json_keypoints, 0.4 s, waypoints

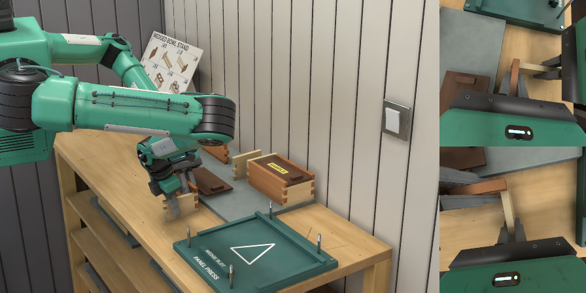R 452 -10 29, 25 5 -97, 18 -98 0, 11. L 515 29 51, 9 -61 -79, -99 -16 2, 12. Base. Camera 46 -1525 861, 31 87 -38, 94 -35 -2
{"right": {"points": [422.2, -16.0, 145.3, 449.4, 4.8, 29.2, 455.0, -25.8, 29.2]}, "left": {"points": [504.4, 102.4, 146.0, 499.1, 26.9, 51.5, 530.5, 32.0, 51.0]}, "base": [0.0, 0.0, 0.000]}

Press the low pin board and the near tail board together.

{"right": {"points": [430.2, -15.7, 144.5, 461.2, -0.2, 29.2, 464.7, -20.3, 29.2]}, "left": {"points": [497.1, 99.9, 145.9, 490.7, 25.0, 51.8, 510.9, 27.3, 50.7]}, "base": [0.0, 0.1, 0.000]}
